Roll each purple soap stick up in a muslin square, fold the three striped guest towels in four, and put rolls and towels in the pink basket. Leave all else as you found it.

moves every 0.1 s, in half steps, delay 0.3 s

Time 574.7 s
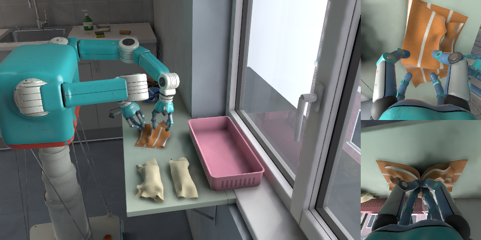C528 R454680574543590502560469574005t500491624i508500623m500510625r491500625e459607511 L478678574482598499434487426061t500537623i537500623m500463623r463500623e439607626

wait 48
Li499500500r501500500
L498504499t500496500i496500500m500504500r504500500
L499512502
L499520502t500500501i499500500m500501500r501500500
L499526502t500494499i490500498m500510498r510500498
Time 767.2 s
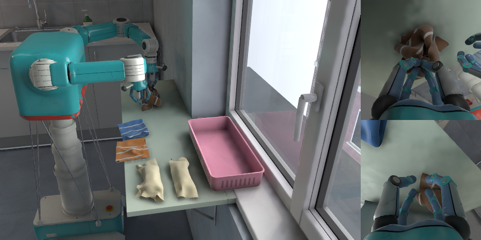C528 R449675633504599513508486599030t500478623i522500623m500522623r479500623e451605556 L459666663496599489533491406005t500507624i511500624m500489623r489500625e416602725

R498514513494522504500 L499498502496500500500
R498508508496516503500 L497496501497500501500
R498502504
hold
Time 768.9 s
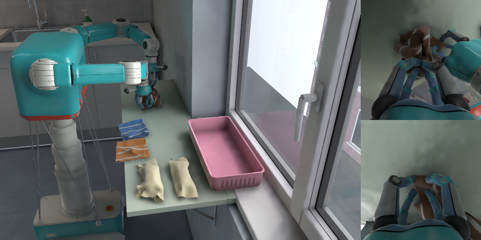C528 R451688643501600507534493594030t500478623i522500623m500522623r479500623e446615570 L459666663495599485534488407005t500507624i511500624m500489623r489500624e415603726

hold
Rt500498502
L500498500
Rt500497502
hold
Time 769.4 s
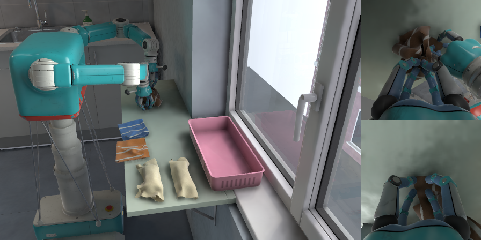C528 R451689644501600506534494594028t500480622i522500623m500522623r479500623e445616571 L459666663495599485534488407005t500507624i511500624m500489623r489500624e415603726

Rt500496502
hold
hold
Rt500495502
hold
Rt500495503
Rt500495503
hold
hold
Rt500494502
hold
R498508499
hold
Rt500494502
Rt500493503
hold
hold
hold
hold
hold
Rt500493503
hold
hold
hold
hold
hold
Rt500492502
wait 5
Rt500492503
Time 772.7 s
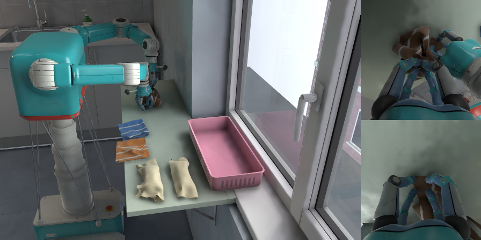C528 R452689644501600507534493594030t500478623i522500623m500522623r479500623e445616571 L459666663495599485534488407005t500507624i511500624m500489623r489500624e415603726

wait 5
R498504499
R498502499
R496498498t500493503
R496494500t500494503
R496494504
R496498507t500499501
R497504505t500501500
R497508501t500502499
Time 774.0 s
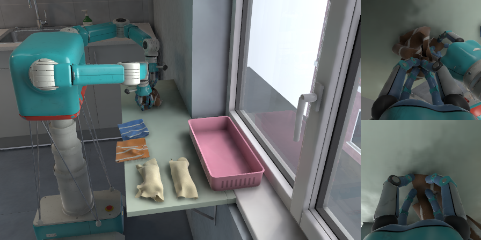C528 R451688645501600507534493594035t500473626i522500623m500522623r479500623e445616571 L459666663495599485534488407005t500507624i511500624m500489623r489500624e415603726

R498510499t500503499
R497512501t500503499
R499510502t500503499
hold
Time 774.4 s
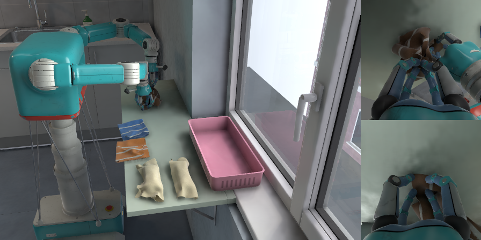C528 R451689645501600506534494594034t500474625i522500623m500522623r479500623e445616572 L459666663495599485534488407005t500507624i511500624m500489623r489500624e415603726

hold
hold
hold
hold
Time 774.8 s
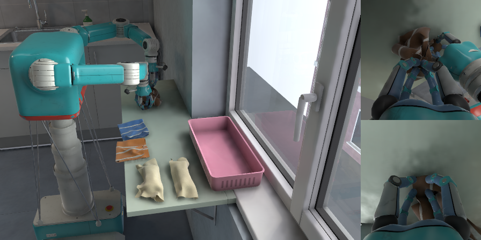C528 R451689645501600506534494594028t500480623i522500623m500522623r478500623e445616572 L459666663495599485534488407005t500507624i511500624m500489623r489500624e415603726

hold
Rt500498502
Rr499500501
Rt500497502
Rt500503501i496500500m500496500r504500500
Rt500504500r505500500
Rt500504500i496500500m500496500r505500500
Rt500504501i495500500m500496500r505500500
R498506499t500503501m500496500r505500500
Rt500504501i495500500m500496500r505500500
Rt500504500i495500500m500495500r506500500
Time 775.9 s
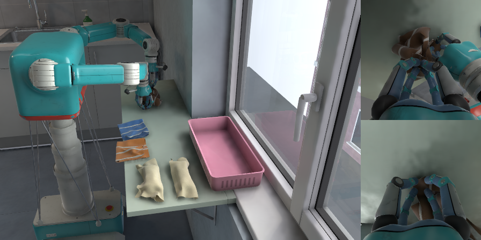C528 R451689645501600506534494594020t500484622i518500623m500518623r482500623e445616572 L459666663495599485534488407005t500507624i511500624m500489623r489500624e415603726

Rt500504500i495500500m500495500r506500500
Rt500504500i494500500m500495500r506500500
Rt500499500i494500500m500494500r502500500
Rt500500499i493500499m500493499r501500499
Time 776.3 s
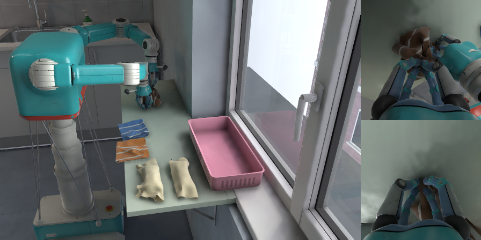C528 R451689645501600507534493594012t500489623i515500624m500514623r486500624e445616572 L459666663495599485534488407005t500507624i511500624m500489623r489500624e415603726

Rt500500499i493500499m500493499
Ri493500499m500496499
Ri493500500m500498499
Rt500507497i489500494m500487493r511500495
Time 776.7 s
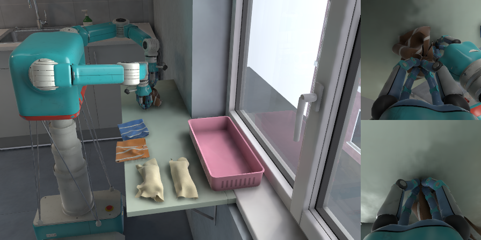C528 R451689646501600507534493594010t500488623i510500624m500512624r488500624e445616572 L459666663495599485534488407005t500507624i511500624m500489623r489500624e415603726

Rt500515491i478500484m500476484r522500486
Rt500522485i469500472m500467473r530500477
Ri470500474m500468474r524500481
Ri471500475m500468475r518500485
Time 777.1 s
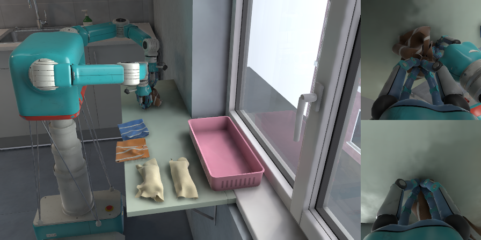C528 R451689646501600507534493594006t500490623i506500624m500509624r495500620e445616572 L459666663495599485534488407005t500507624i511500624m500489623r489500624e415603726

Rt500519487r517500486
Rr516500487
hold
hold
hold
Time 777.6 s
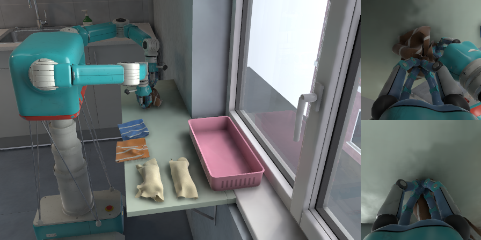C528 R451689646501600507534493594002t500492621i507500623m500507623r501500616e445617572 L459666663495599485534488407005t500507624i511500624m500489623r489500624e415603726

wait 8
R497500496
R496492494
R497482492
R498472490e507476495
R498468490
R497470492
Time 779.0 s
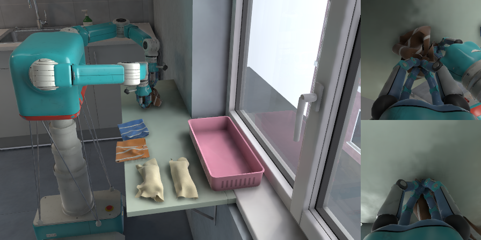C528 R451688644501600507534493594002t500492621i508500624m500507623r501500616e446615571 L459666663495599485534488407005t500507624i511500624m500489623r489500624e415603726

R499476493
R498482495
hold
hold
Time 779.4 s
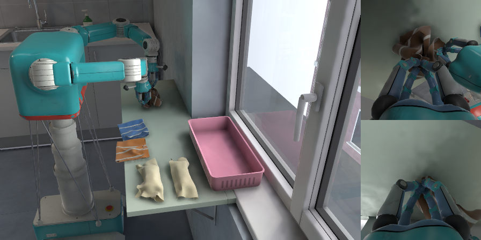C528 R451682643501600507534493594002t500492621i508500624m500507623r501500616e447611569 L459666663495599485534488407005t500507624i511500624m500489623r489500624e415603726

hold
hold
hold
hold
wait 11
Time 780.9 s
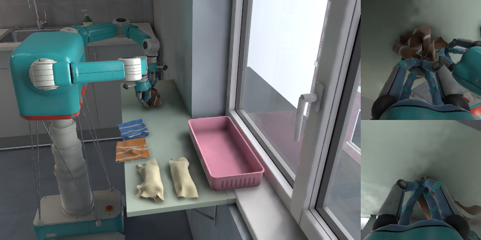C528 R451681642501600507534493594002t500492621i508500624m500507623r501500616e447610568 L459666663495599485534488407005t500507624i511500624m500489623r489500624e415603726

hold
hold
hold
hold
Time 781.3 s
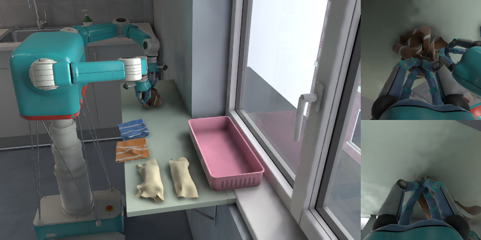C528 R451681642501600507534493594002t500492621i508500624m500507623r501500616e447610568 L459666663495599485534488407005t500507624i511500624m500489623r489500624e415603726

hold
hold
hold
hold
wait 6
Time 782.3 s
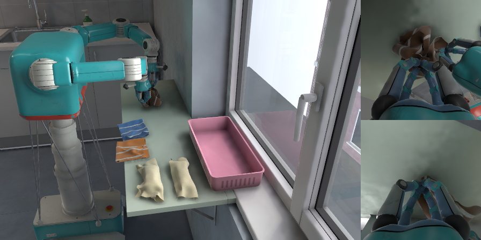C528 R451681642501600507534493594002t500492621i508500624m500507623r501500616e447610568 L459666663495599485534488407006t500507624i511500624m500489623r489500624e415603726

hold
hold
hold
hold
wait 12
